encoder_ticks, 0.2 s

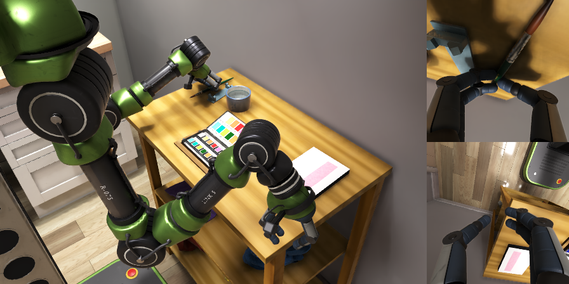R joints 36 2 140 -21 -105 -159, 344 -460 102, 1 0 -100, -34 94 0, 25, tips 0 -21 145, 12 21 147, -12 20 147. L joints -7 19 94 -40 -96 -69, 667 223 6, 52 -2 -85, -20 97 -14, 0, tips 0 8 128, 12 -11 131, -12 -7 130. Torso joints 563. Base. Camera -32 -770 771, 43 63 -65, 79 -61 -6
2459,2068,3638,1804,850,243,25,0,-21,145,12,21,147,-12,20,147,1967,2262,3115,1597,954,1268,0,0,8,128,12,-11,131,-12,-7,130,563,0,0,2048

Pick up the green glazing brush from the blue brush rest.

2459,2069,3638,1804,850,243,25,0,-22,145,12,20,147,-12,21,147,1967,2263,3121,1596,949,1262,0,0,7,128,12,-8,129,-12,-7,130,563,0,0,2048
